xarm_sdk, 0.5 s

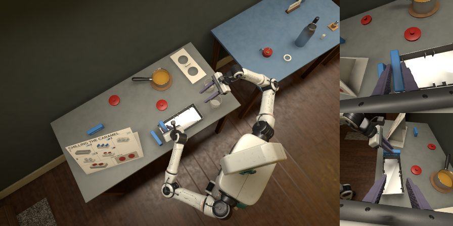R 439 -275 306, 43 57 -70, 81 -59 0, 56. L 578 -11 137, 61 -16 -78, -45 -88 -17, 27. Base. Camera 233 255 1630, 24 -24 -94, -85 -53 -8
right.set_servo_cartesian([439.4, -275.2, 306.2, 179.6, -45.5, 53.9])
right.set_gripper_position(373)
left.set_servo_cartesian([577.7, -11.1, 137.4, -168.0, -37.4, -34.2])
left.set_gripper_position(181)
base.move(0.0, 0.0, 0.0)

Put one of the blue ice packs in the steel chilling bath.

right.set_servo_cartesian([439.3, -275.0, 306.3, 179.6, -45.6, 53.9])
left.set_servo_cartesian([577.8, -11.5, 101.0, -168.0, -37.4, -34.2])
left.set_gripper_position(105)
base.move(0.2, 0.0, 0.0)
